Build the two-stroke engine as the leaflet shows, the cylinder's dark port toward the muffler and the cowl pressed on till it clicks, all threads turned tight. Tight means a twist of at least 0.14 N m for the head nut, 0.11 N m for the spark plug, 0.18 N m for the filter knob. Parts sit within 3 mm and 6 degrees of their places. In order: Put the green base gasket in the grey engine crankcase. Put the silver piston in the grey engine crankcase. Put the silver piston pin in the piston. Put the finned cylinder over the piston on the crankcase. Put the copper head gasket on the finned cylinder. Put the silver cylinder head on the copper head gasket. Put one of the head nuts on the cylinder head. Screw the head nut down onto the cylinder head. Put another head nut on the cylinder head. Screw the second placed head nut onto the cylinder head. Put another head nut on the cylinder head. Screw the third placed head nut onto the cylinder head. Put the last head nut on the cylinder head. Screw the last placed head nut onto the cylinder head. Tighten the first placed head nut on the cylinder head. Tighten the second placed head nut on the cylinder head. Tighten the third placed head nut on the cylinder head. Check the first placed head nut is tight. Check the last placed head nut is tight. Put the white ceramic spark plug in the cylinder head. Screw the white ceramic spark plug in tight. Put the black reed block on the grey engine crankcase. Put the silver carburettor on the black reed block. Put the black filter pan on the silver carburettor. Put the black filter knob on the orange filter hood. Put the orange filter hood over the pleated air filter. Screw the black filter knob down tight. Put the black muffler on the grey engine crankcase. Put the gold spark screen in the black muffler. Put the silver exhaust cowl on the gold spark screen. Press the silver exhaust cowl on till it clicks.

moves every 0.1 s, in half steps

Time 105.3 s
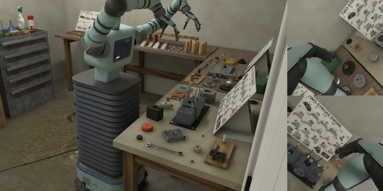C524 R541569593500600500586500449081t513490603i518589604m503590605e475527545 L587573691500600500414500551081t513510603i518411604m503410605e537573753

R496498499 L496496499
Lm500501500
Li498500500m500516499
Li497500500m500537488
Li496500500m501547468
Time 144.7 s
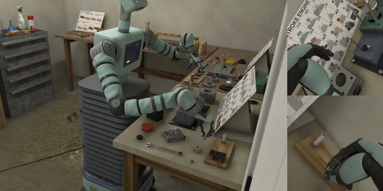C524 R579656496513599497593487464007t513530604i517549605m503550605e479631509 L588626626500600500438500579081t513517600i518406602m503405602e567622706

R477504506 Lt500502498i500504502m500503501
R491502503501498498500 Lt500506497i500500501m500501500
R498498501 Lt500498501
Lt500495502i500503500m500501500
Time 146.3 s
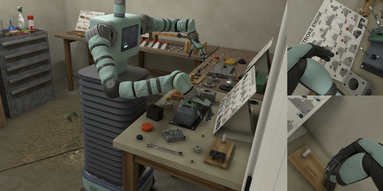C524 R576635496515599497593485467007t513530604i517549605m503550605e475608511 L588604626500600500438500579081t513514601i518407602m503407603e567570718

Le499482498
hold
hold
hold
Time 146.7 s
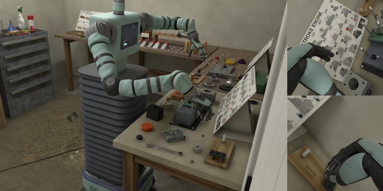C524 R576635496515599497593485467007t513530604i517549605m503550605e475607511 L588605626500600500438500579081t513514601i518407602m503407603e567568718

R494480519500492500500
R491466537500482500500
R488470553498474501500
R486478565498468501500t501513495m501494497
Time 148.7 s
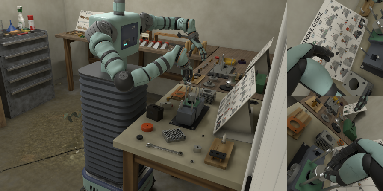C524 R565620567506600507563490577007t513530604i517549605m504549605e488602514 L588604626500600500438500579081t513514601i518407602m503407603e567568718

R486528559499470502500
R490558545499476502500
R495574524e491546535
R496576507501496498500
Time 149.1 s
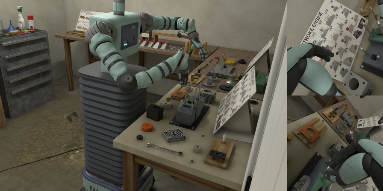C524 R563631577504600507549492587007t513530604i517549605m504549605e489608521 L588604626500600500438500579081t513514601i518407602m503407603e567568718

R496562499
R496544499
R498522499
R498504499
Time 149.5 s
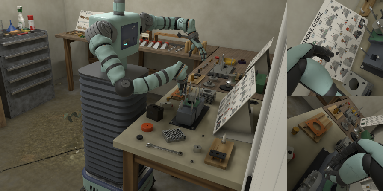C524 R563642577505600508548491587007t513530604i517549605m504549605e486613524 L588604626500600500438500579081t513514601i518407602m503407603e567568718

hold
hold
Rt501513496m500493497
hold
hold
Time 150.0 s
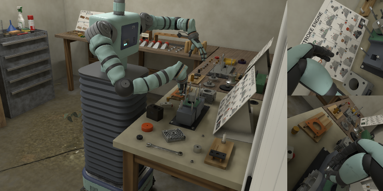C524 R563642577505600507548491587007t513530604i517549605m504549605e486613524 L588604626500600500438500579081t513514601i518407602m503407603e567568718

R499498498
hold
hold
hold
R498496499500498500500
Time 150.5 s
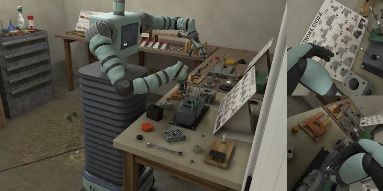C524 R563642577505600507548491587007t513530605i517549605m504549605e486613524 L588604626500600500438500579081t513514601i518407602m503407603e567568718

R499496498499496498500
R499496498499494498500
R499496496499496498500
R506498494
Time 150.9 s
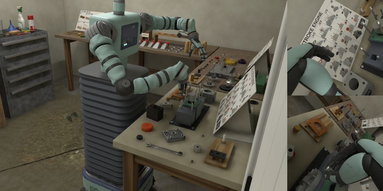C524 R563642576506600507545491589007t513530605i517549605m504549605e487613524 L588604626500600500438500579081t513514601i518407602m503407603e567568718

R511498493500498500500
R506496495
hold
R498496499
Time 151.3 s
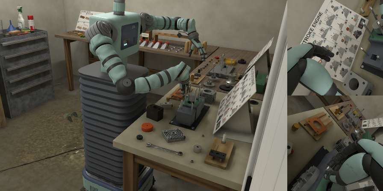C524 R565642575506600507544491589007t513530605i517549605m504549605e488612524 L588604626500600500438500579081t513514601i518407602m503407603e567568718

hold
hold
R503498497
R506498494
R503496497
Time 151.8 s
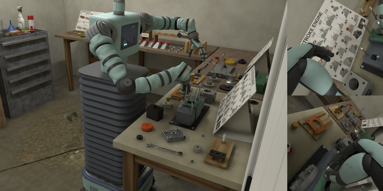C524 R566642574506600507544491589007t513530605i517549605m504549605e489612524 L588604626500600500438500579081t513514601i518407602m503407603e567568718

R500496500
hold
hold
R498496499501502498500t500507498i500496499m500497498
Rt499500500i500500501m500499500
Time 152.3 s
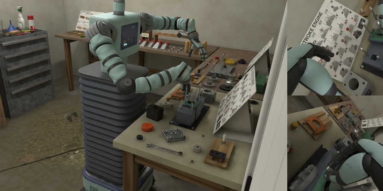C524 R566642575506600507545491589007t513529605i517549605m504549605e489612524 L588604626500600500438500579081t513514601i518407602m503407603e567568718

R498498499500502500500t500499500i500501500m500501500
Rt500498500i500501500m500502500
R498496499i500502499m500503499
Rt500498500i500503500m500503500
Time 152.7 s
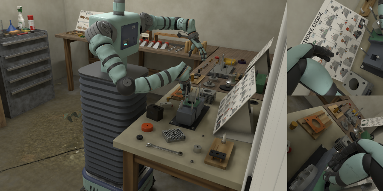C524 R566642575506600507545491589011t513527605i517551605m504550605e489612524 L588604626500600500438500579081t513514601i518407602m503407603e567568718

Rt500496500i500504500m500506501
R488498505m499506501
R471498514m499506500
R471498514m499502500
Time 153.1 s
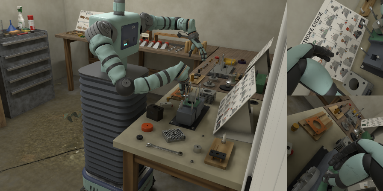C524 R564642576506600507545491589019t513523605i517554605m504556605e487613524 L588604626500600500438500579081t513514601i518407602m503407603e567568718

Rm500499500
hold
hold
hold
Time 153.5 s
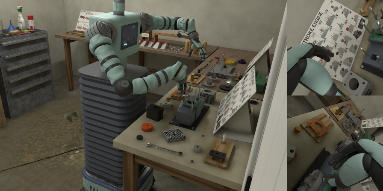C524 R562642577506600507545491589019t513523605i517555605m504556605e486613523 L588604626500600500438500579081t513514601i518407602m503407603e567568718

R496496501t500502500
R494498500497500491500t500507500i500495500m500495500
R491500501491502483500
R489502503486502477500t500506500i500495500m500495500e470526508
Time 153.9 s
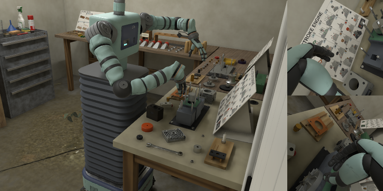C524 R562642577513599503545491589011t513528605i517551605m504552605e483615523 L588604626500600500438500579081t513514601i518407602m503407603e567568718

R487506502485502473500t500506500i500495500m500495500
R487504502486502471500t500506500i500495500m500495500
R487504500486502471500t500506500i500494500m500495500
R489504501485502473500i500494500m500494500
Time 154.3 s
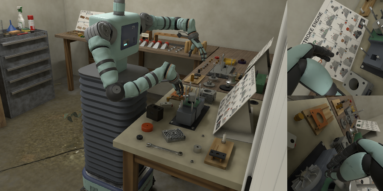C524 R560644577534594492545491589000t513534605i517546606m504546606e475621526 L588604626500600500438500579081t513514601i518407602m503407603e567568718

R489504503485502473500t500504498i500498499m500499499
R489504503489502476500t501508497i500495498m500498499
R489502501490502478500t501505498i500497499
R491502501493500483500t501505499i500496499
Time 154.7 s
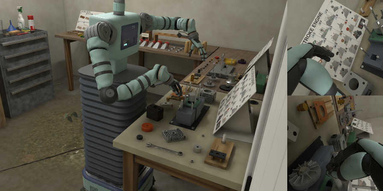C524 R559645577550585483544492589000t512537604i518544606m504544605e467626529 L588604626500600500438500579081t513514601i518407602m503407603e567568718

R496502501495500490500
R503500497495502494500
R511500493
R511498493500500500500
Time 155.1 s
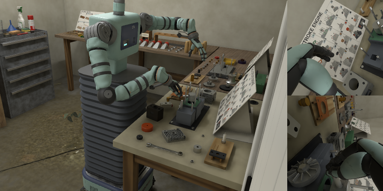C524 R560645577555581480545492589000t512537605i518544606m504544605e466627530 L588604626500600500438500579081t513514601i518407602m503407603e567568718

R506496495
R503494497
R503492497
R506492495
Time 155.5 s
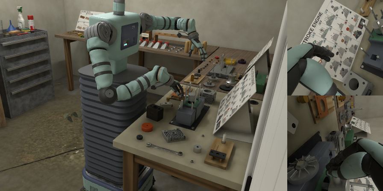C524 R561645576554582480544492589000t512537605i518544606m504544605e467626529 L588604626500600500438500579081t513514601i518407602m503407603e567568718

R509492492
R511494491
R513498491t500504498i500497499
R512498493
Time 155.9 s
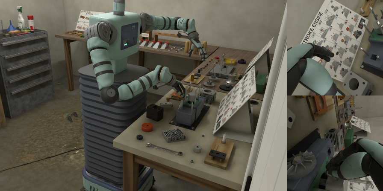C524 R564644574554582480544492589000t512537605i518544606m504544605e469625528 L588604626500600500438500579081t513514601i518407602m503407603e567568718

R511496493
R508496494e507500504
R506498495
R503498497
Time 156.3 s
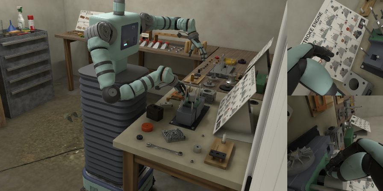C524 R567644573554582480544492589000t512537604i519544606m504544605e471624528 L588604626500600500438500579081t513514601i518407602m503407603e567568718

hold
Rt501505499i499496499
hold
R493496502t501504499
